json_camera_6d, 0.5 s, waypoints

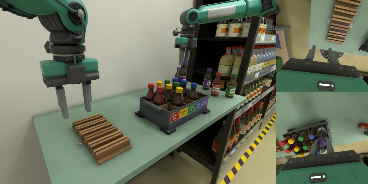R 233 -150 773, -2 94 35, 82 -18 54, 26. L -151 43 373, -1 94 35, 78 -21 59, 44. Base. Camera 353, 2 -94 -35
{"right": {"position": [0.233, -0.150, 0.773], "rotation": [-0.567, -0.300, 0.768, 0.824, -0.179, 0.538], "gripper": 0.026}, "left": {"position": [-0.151, 0.043, 0.373], "rotation": [-0.624, -0.277, 0.730, 0.781, -0.206, 0.590], "gripper": 0.044}, "base": [0.000, 0.000, 0.000]}

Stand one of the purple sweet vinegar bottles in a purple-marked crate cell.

{"right": {"position": [0.232, -0.077, 0.800], "rotation": [-0.567, -0.299, 0.768, 0.823, -0.179, 0.539], "gripper": 0.017}, "left": {"position": [-0.151, 0.042, 0.373], "rotation": [-0.624, -0.278, 0.730, 0.781, -0.206, 0.590], "gripper": 0.044}, "base": [0.000, 0.000, 0.000]}
